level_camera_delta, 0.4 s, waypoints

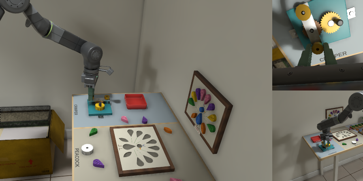R -156 622 1047, 0 100 0, -3 0 -100, 25. Camera 680, 5 48 88, 100 -10 0

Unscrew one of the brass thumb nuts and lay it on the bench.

R500496501500505500512
